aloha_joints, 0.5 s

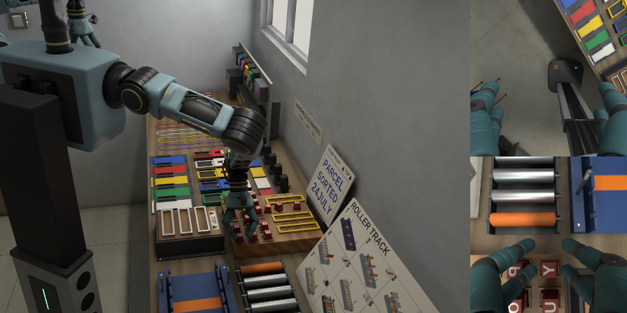R joints 10 80 -59 107 -120 76 89, 208 -456 43, -38 -26 -89, -58 82 1, 30, tips 19 -23 131, 19 23 131, -19 23 131, -19 -23 131. L joints 138 61 -109 123 -58 98 -29, 352 212 464, 0 0 -100, 0 -100 0, 112, tips 19 66 131, 19 -66 131, -19 -66 131, -19 66 131. Torso joints 890. Base. Camera -768 -871 911, 79 36 -49, 42 -91 2
[2.415, 1.058, -1.906, 2.145, -1.014, 1.705, -0.514, 1.00, 0.019, 0.066, 0.131, 0.019, -0.066, 0.131, -0.019, -0.066, 0.131, -0.019, 0.066, 0.131, 0.177, 1.405, -1.032, 1.870, -2.091, 1.320, 1.558, 0.27, 0.019, -0.023, 0.131, 0.019, 0.023, 0.131, -0.019, 0.023, 0.131, -0.019, -0.023, 0.131, 0.890, 0.000, 0.000, 0.000]

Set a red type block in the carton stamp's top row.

[2.415, 1.058, -1.906, 2.145, -1.014, 1.705, -0.514, 1.00, 0.019, 0.066, 0.131, 0.019, -0.066, 0.131, -0.019, -0.066, 0.131, -0.019, 0.066, 0.131, 0.172, 1.385, -1.038, 1.851, -2.112, 1.313, 1.564, 0.26, 0.019, -0.021, 0.131, 0.019, 0.021, 0.131, -0.019, 0.021, 0.131, -0.019, -0.021, 0.131, 0.890, 0.000, 0.000, 0.000]
